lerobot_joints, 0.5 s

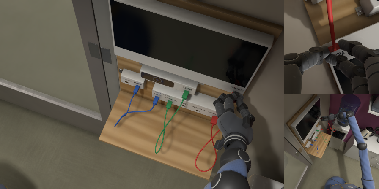R joints 103 2 -51 47 -70 7 6, 1007 276 373, 28 85 -46, -77 48 42, 0, tips 0 -14 176, 15 20 178, -15 -3 173. Torso joints 382. Base. Camera 677 -167 1398, 4 43 -90, 100 -8 1
{"j1.pos": 103.0, "j2.pos": 2.2, "j3.pos": -50.8, "j4.pos": 46.9, "j5.pos": -69.8, "j6.pos": 7.5, "j7.pos": 6.5, "grip.pos": 0, "thumb_x.pos": 0.0, "thumb_y.pos": -14.0, "thumb_z.pos": 175.6, "index_x.pos": 15.2, "index_y.pos": 20.1, "index_z.pos": 178.2, "middle_x.pos": -15.2, "middle_y.pos": -2.8, "middle_z.pos": 173.1, "t1.pos": 381.9, "forward.pos": 0.0, "left.pos": 0.0, "turn_left.pos": 0.0}

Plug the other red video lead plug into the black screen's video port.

{"j1.pos": 102.8, "j2.pos": 2.5, "j3.pos": -50.6, "j4.pos": 47.5, "j5.pos": -69.8, "j6.pos": 7.4, "j7.pos": 6.7, "grip.pos": 0, "thumb_x.pos": 0.0, "thumb_y.pos": -7.0, "thumb_z.pos": 172.7, "index_x.pos": 15.2, "index_y.pos": 6.2, "index_z.pos": 173.3, "middle_x.pos": -15.2, "middle_y.pos": 0.3, "middle_z.pos": 174.2, "t1.pos": 381.9, "forward.pos": 0.0, "left.pos": -0.1, "turn_left.pos": 0.0}
